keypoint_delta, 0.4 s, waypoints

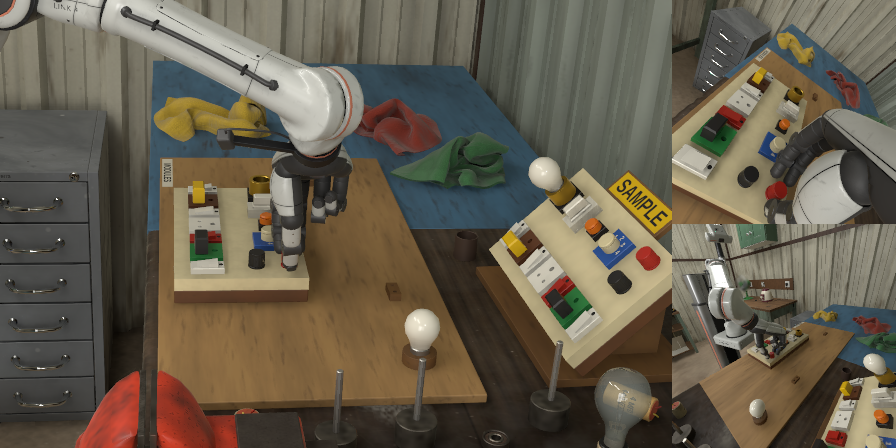R -25 677 1410, 0 100 0, -7 0 100, 26, tips 21 42 177, 34 90 178, 8 91 178, -14 57 94, -30 56 84. Base. Camera 755, 2 41 91, 100 -6 0

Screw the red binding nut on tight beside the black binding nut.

R500500500499500512501500488t500503499i500490500m500490499r500500499l500500500 B500500500
